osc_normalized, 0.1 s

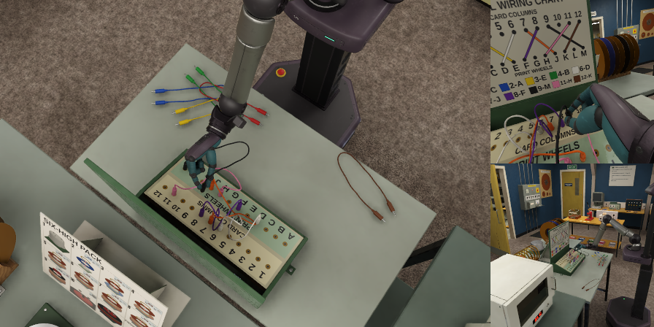R 704 49 990, 62 56 -55, 77 -55 32, 0, tips 15 36 124, 16 59 125, 6 45 63, -10 43 56, -22 42 51. Base. Camera 912 356 2192, -25 -20 -95, -60 80 -1

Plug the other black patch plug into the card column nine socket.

[0.060, -0.005, -0.055, 0.049, -0.013, -0.063, 1.00, 0.000, 0.000, 0.000, 0.000, 0.000, 0.000, 0.000, 0.000, 0.000, 0.000, 0.000, 0.000, 0.000, 0.000, 0.000, 0.000, 0.000, 0.000]
